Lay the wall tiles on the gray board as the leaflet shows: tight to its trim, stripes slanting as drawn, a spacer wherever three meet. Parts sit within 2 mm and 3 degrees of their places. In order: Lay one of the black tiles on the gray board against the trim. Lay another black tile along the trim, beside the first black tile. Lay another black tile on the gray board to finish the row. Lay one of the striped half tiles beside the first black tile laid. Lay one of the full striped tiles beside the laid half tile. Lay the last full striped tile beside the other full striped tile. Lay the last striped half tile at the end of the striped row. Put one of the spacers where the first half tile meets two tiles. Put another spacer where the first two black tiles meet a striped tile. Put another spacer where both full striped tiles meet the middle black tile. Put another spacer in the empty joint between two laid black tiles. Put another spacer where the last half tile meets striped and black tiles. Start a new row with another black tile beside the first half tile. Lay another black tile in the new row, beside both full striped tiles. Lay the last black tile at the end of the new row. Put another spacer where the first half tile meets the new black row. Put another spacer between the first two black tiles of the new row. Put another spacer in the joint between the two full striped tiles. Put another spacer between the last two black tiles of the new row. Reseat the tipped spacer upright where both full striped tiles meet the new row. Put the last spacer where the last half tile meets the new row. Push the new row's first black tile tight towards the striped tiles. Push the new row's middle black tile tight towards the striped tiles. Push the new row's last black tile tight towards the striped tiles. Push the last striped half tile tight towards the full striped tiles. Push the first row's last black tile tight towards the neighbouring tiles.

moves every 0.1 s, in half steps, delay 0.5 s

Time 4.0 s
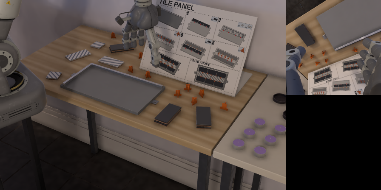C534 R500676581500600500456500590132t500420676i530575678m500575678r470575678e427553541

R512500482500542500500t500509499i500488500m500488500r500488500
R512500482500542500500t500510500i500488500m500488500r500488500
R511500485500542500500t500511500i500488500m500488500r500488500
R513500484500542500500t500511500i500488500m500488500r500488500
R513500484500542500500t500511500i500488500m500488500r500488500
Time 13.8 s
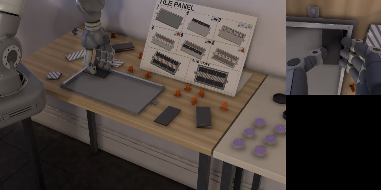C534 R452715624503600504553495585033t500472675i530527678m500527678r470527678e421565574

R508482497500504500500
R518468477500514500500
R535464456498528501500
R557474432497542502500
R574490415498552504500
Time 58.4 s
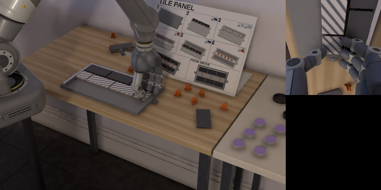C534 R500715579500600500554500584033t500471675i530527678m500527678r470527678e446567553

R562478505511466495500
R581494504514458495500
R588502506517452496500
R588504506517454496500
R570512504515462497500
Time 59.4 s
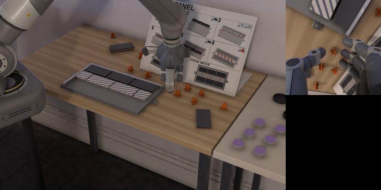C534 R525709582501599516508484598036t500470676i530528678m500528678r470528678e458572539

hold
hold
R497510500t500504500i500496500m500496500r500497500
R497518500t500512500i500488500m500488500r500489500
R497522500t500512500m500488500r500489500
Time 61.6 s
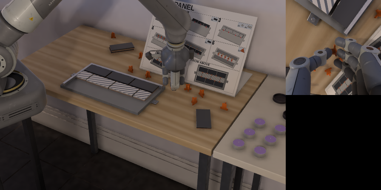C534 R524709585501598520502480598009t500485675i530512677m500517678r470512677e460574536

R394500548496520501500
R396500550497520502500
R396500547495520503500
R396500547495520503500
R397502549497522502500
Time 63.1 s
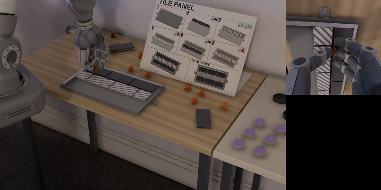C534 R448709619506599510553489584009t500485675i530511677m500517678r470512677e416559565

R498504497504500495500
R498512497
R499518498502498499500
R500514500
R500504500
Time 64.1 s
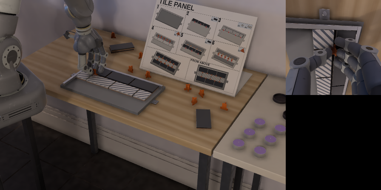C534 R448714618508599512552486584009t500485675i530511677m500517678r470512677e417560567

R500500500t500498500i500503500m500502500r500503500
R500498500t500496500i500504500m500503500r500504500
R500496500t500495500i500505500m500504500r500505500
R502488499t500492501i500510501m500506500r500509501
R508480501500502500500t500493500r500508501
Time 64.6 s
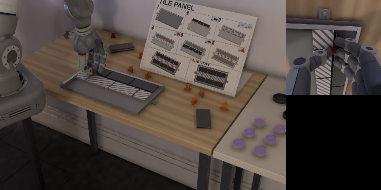C534 R448714618508599512552485584010t500485675i530511677m500517679r470512677e417560567

R526466509502506499500t500494500i500507501r500506501
R549458517502512499500m500501499
R578468523503516498500r500502500
R601486531503518498500
R609504535503520498500r500501500
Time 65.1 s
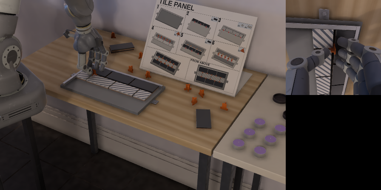C534 R448712618508599512552485584022t500478676i530519677m500523679r470520677e417559566

R605516533505520497500
R585530526505518497500
R562538517502514496500
R534530510
R511518505503502498500
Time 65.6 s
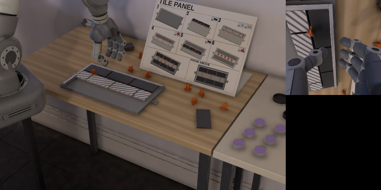C534 R468705625511598513563483576029t500473675i530524678m500525678r470524678e420560565

hold
hold
hold
hold
R500510500t500503500i500496500m500497500r500496500
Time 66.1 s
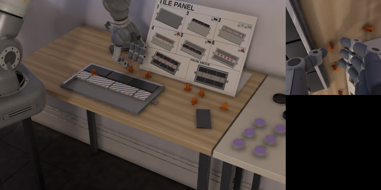C534 R485712631515598514571480567029t500473675i530524678m500525678r470524678e431570574

R500518500t500511500i500489500m500489500r500489500
R500520500t500502500i500499500m500499500r500499500
R499518498t500501500i500498500m500499500r500498500
R499512498t500504500i500496500m500495500r500495500
Rt500504500i500495500m500496500r500495500
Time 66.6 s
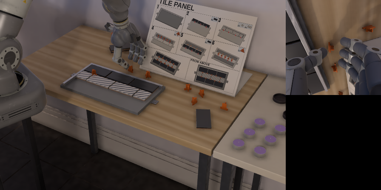C534 R485713631515598515571479567029t500473675i530524678m500525678r470524678e431570574

Rt500504500i500495500m500495500r500495500
R500496500t500501500i500499500m500499500r500499500
R499490498t500503499i500498499m500498499r500498499
R494480495498498501500t500506498i500497499m500497499r500497499
R473460480497492502500t500507498i500497499m500496499r500497499
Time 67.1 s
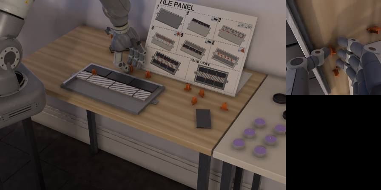C534 R485718631515598515571479567015t500480676i530517678m500518678r470517678e433572576

R450446464495484503500t500506498r500497499
R426450447493478505500i500498499m500494498
R411470438493474507500
R420500446493476507500t500505498m500493498r500499500
R440524457493482505500
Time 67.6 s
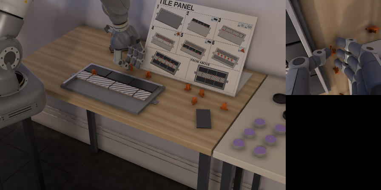C534 R484714630514598514570480568010t500483675i530513677m500516678r470512677e432571575

R465528476495490503500
R487520492
R496510498i500499500
R500502500
hold
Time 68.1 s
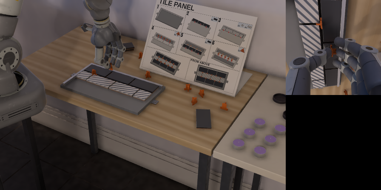C534 R464707615508599512555486582009t500484675i530510676m500516678r470510677e423559561

hold
R499502498
R498504497
R499512498
R500518500
R500512500
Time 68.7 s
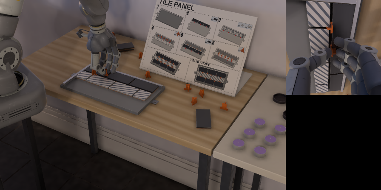C534 R461711613506599510553488584009t500484675i530510676m500516678r470510677e424560562

R500504500
hold
hold
Rt500504499m500494498
R500500500t500501500m500498500
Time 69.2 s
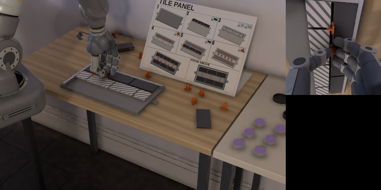C534 R460713613506599510553488584009t500484675i530509676m500516678r470510677e425561564

Rt500499500i500501500m500501500r500501500
Rt500498500i500503500m500502500r500503500
Rt500497499i500504500m500503499r500504500
R500496500t500496500i500505500m500504500r500505500
R502488499500502500500t500492500i500511501m500507500r500511501
R507480495500504500500i500510501m500505500r500510501
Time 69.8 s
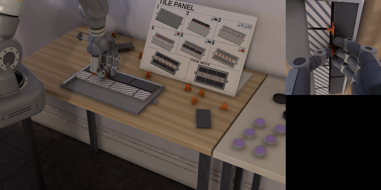C534 R460714613506599510553488584010t500484675i530509676m500517679r470510677e425561564

R524462485500516500500i500508501r500508501
R547444476500532500500t500497501i500504501
R572444463500546500500
R592456454500556500500
R604476450500562500500i500501500e512506503
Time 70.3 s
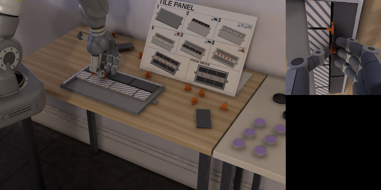C534 R461712613506599510554488583020t500479675i530516677m500522678r470516677e424560563

R607492446500562500500
R605498447500560500500
R607500446499562498500
R607500446499562498500
R607502446499560498500
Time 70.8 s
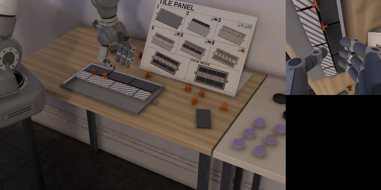C534 R476700605510599508579487560028t500474676i530524678m500525678r470524678e422556556

R607506446499560498500
R607514446499562498500
R606530449499562498500
R598544452500558497500
R580550460500548497500
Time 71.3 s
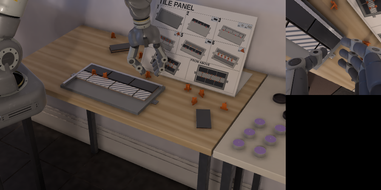C534 R506699591512599501599488504028t500473676i530524678m500525678r470524678e432563561

R556548472500536497500
R530534484500520497500
R511518495499508498500
hold
hold
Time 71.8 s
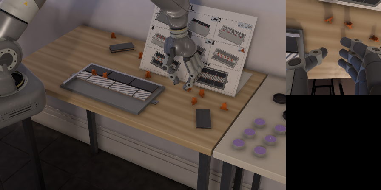C534 R536705576510599493585488448028t500473676i530525678m500525678r470524678e450579569

hold
hold
R499510498t500509500i500492500m500491500r500492500
R499518498500498500500t500502499i500499500m500499500r500499500
R498520497t500505498i500498499m500497499r500498499
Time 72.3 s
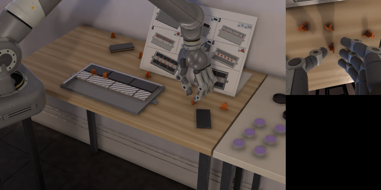C534 R544713572509599491573487433028t500473676i530525678m500525678r470524678e457588571

R498518497502498499500t500506500i500495500m500494500r500495500
R499512498t500504500i500496500m500495500r500496500
Rt500503501i500496501m500495500r500496501
Rt500503500i500496500m500497500r500496500
R498498501t500502500i500499500m500499500r500499500
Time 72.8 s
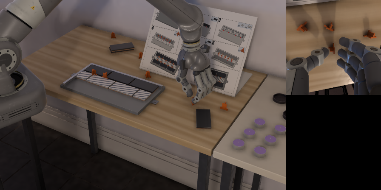C534 R544715572509599491574487434020t500478676i530521678m500520678r470520678e457589571

R498490501500498500500t500504498i500499499m500497499r500499499
R494480502500494500500t500506497i500499499m500496498r500499499
R474460511500480500500
R452440522500464500500t500506498i500498499m500494498r500498499
R426430533498448501500
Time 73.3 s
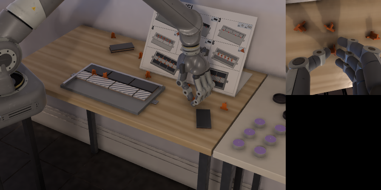C534 R544717572510599492574487434011t500482676i530517678m500516678r470516678e458590571

R405436543500436503500
R394454548500430503500i500499500m500493498
R393472549500428503500
R391488551499428506500
R391498551499430506500
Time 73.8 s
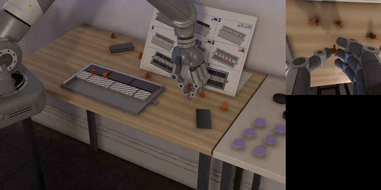C534 R538709574511599494584487447009t500484675i530515677m500516678r470514677e452581568

R393504549500430503500
R393510549500428503500
R394524548498428504500
R402538545500432503500
R421546537500444503500
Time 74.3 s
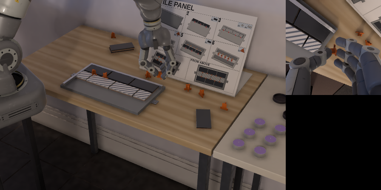C534 R509698587512599501599488510009t500485675i530513677m500516678r470513677e434562559

R443546526500458503500
R469534515501476502500
R489518505501492502500
hold
hold
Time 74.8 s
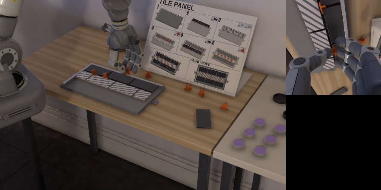C534 R480703600507599507570490571009t500485675i530513677m500516678r470513676e426558556

R500500500500500500500
hold
hold
R500502497503500498500
R499502496507498495500
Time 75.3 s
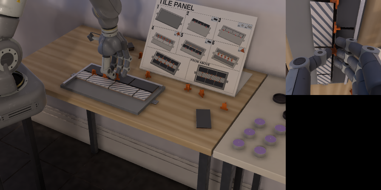C534 R471710604505600508553491584009t500485675i530513677m500516678r470513676e429560559

R498502497505498497500
R497502500503500498500
R498510501502500499500
R499518498
R499514498t500504499m500492497
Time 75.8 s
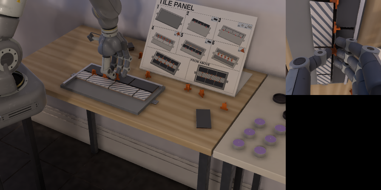C534 R471711604506599509553490584009t500485675i530513677m500516678r470513676e429560558

hold
R500500500
hold
hold
hold
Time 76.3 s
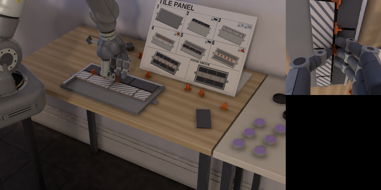C534 R471713604507599511552486584009t500485675i530513677m500516678r470513676e430560558

Rt500503499m500496499
R500502500t500500499m500499500
Rt500498500i500502500m500502500r500502500
R500498500t500497500i500503500m500503500r500503500
Rt500496500i500505500m500504499r500505500
R500496500t500492501i500508501m500507500r500508501
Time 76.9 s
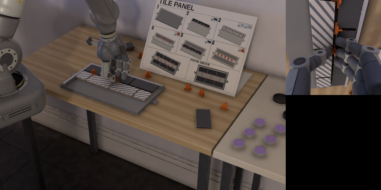C534 R471714604507599511552486584009t500484675i530513677m500516678r470513676e430561559

R502490499t500492500i500507501r500507501
R507480495i500506501r500506501
R525460487t500497500m500501500
R549444480
R577444467
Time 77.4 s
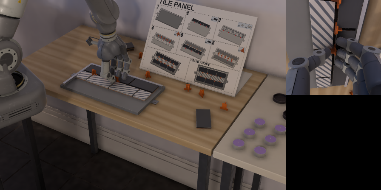C534 R471714604507599511552486584015t500481675i530516677m500519678r470516676e430561559

R597456458500502500500
R610474454
R611492453498502501500
R611500453
R610500451
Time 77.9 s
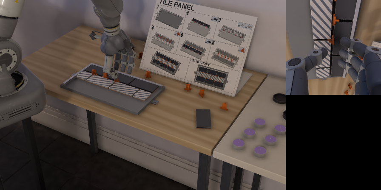C534 R477705601508599512552486584028t500474676i530524678m500525678r470524678e428557553

R612500450502502499500
R610500451
R610500451
R611502453499502498500
R611506453
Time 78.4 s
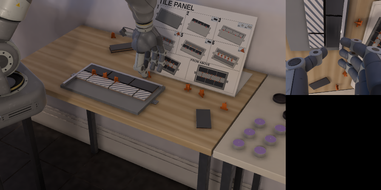C534 R506699589507599511553487584028t500474676i530524678m500525678r470524678e440561547

R611514453
R608530452502502499500
R602546454
R582552464
R559548475
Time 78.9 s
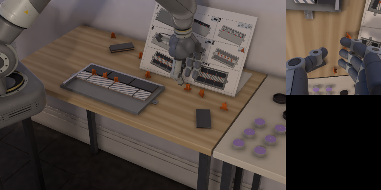C534 R538699576507599511554487583028t500474676i530524678m500525678r470524678e457573542

R532532490
R512518496
hold
R498500501499502498500
hold
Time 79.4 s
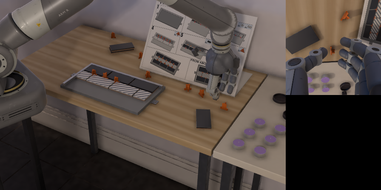C534 R566708564506599511555487582028t500474676i530524678m500525678r470524678e476594538

hold
R500508500t500504500i500496500m500495499r500497500
R500518500500498500500t500510500i500490500m500489499r500490500
R498522501t500502499i500499500m500498499r500499500
R498518501t500502500i500498500m500498500r500499500
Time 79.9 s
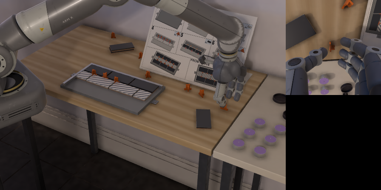C534 R570713562507599511556487582028t500474676i530524678m500525678r470524678e479600538

R498510501t500504500i500495500m500496500r500496500
Rt500504500i500495500m500497500r500496500
Rt500504500i500495500m500496500r500496500
R499498498t500501500i500499500m500500501r500501500
R497490500t500503499m500498500r500499500
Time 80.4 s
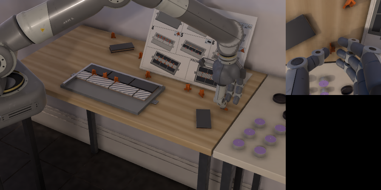C534 R570716562507599511555487582015t500479676i530518678m500518678r470518678e480602538

R492478503t500506498i500498499m500496499r500498499
R474458511m500496498r500497499
R452440522t500506498i500497499m500494498r500497499
R424430535498498501500e442414522
R404434544i500498499r500498500
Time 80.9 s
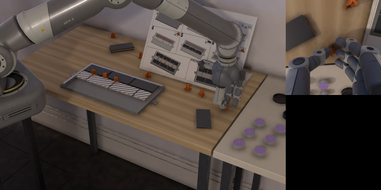C534 R570717562507599511555487582012t500482676i530514678m500516678r470516678e480602538

R394450548m500493498
R390470546
R389486547498498504500i500499500
R388496550
R390500552
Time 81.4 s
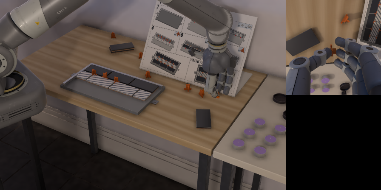C534 R560705567507599511555487583009t500484675i530512677m500516678r470513677e471587540

R390500549497500502500
R390504549
R390512549498498504500
R393528547
R399542545
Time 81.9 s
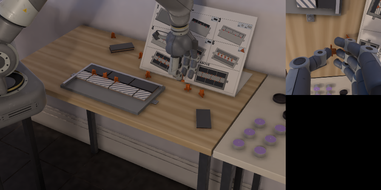C534 R529697580507599510554488583009t500484675i530510676m500516678r470512677e451568545

R416548538
R440546526
R468534513
R489518505
hold
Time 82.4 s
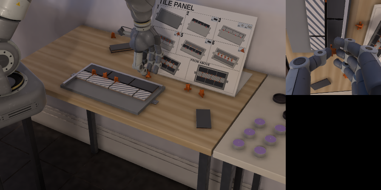C534 R498700593506600508553490584009t500484675i530510676m500516678r470512677e436560550

hold
R500500500
Rm500492497r500499500
hold
R499502498
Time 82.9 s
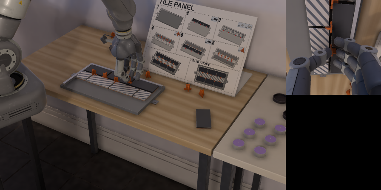C534 R484710599505600508553491584009t500484675i530510676m500516678r470512677e435562556

R499504498
R499512498
R500518500
R500514500
hold
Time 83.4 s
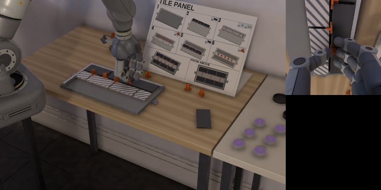C534 R484711599505600508553490584009t500484675i530510676m500516678r470511677e435562556

hold
hold
Rt500503499m500494498
Rt500501500m500498499
R500500500t500499500i500501500m500501500r500501500
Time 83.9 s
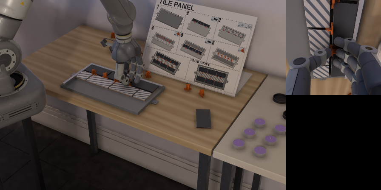C534 R484714599505600508553491584009t500484675i530510676m500516678r470511677e437564557

Rt500498500i500503500m500502500r500503500
Rt500497500i500504500m500503500r500504500
R500496500t500496500i500505500m500504500r500505500
R502488499t500492500i500510501m500507500r500510501
R509480499502496499500i500510501m500505500r500509501
R529464496502490496500t500494500i500508501r500507501
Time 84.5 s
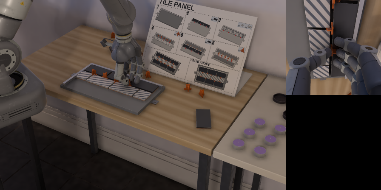C534 R484714599505600508553490584011t500483675i530510676m500517679r470511677e437563557

R556452492502482496500
R588462489502474496500
R614480488503468493500
R626494484504466492500
R628502483505464494500
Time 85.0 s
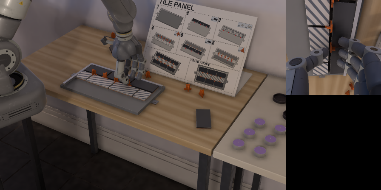C534 R485710598506599509551489585026t500476675i530521677m500524678r470522678e436562556

R626512484507464493500
R620522486507466493500
R597534488507472493500
R567540491505480494500
R537532496504488495500
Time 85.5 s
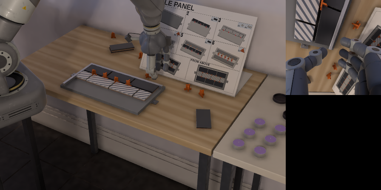C534 R514703596508599514525485596028t500473676i530524678m500524678r470524678e446565548

R513518501
R501508502
hold
hold
hold
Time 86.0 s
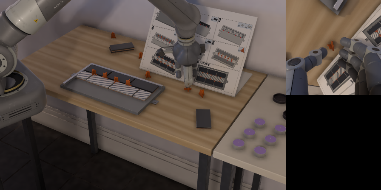C534 R540711593508598521498480598028t500473676i530524678m500524678r470524678e466582541

R497508500t500503500i500497500m500495499r500496500
R497516500t500511500i500490500m500494499r500490500
R496520498m500494500r500494500
R496520498t500504500i500496500m500495500r500495500
R497512500t500504500i500497500m500496500r500496500
Rt500500501i500501500m500499500r500499500
